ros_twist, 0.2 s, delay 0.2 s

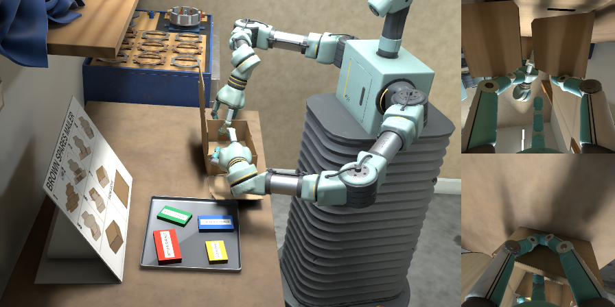R 516 -85 892, 32 12 -94, -81 56 -20, 5, tips 0 -2 147, 3 6 148, -18 12 142. L 538 119 954, -6 -99 -14, 86 2 -51, 50, tips 0 33 147, 29 -16 147, -28 -16 147. Base. Camera 922 1489 1787, -24 -82 -52, -97 23 8

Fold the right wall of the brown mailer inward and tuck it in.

right_twist: {linear: {x: -0.001, y: 0.000, z: -0.031}, angular: {x: -0.02, y: -0.01, z: 0.00}}
right_gripper: {position: 0.030}
right_thumb: {thumb_x: 0.000, thumb_y: 0.000, thumb_z: 0.000}
right_index: {index_x: 0.000, index_y: 0.000, index_z: 0.000}
right_middle: {middle_x: 0.000, middle_y: 0.000, middle_z: 0.000}
left_twist: {linear: {x: 0.000, y: 0.000, z: 0.000}, angular: {x: 0.00, y: 0.00, z: 0.00}}
left_gripper: {position: 0.060}
left_thumb: {thumb_x: 0.000, thumb_y: 0.000, thumb_z: 0.000}
left_index: {index_x: 0.000, index_y: 0.000, index_z: 0.000}
left_middle: {middle_x: 0.000, middle_y: 0.000, middle_z: 0.000}
cmd_vel: {linear: {x: 0.000, y: 0.000}, angular: {z: 0.00}}
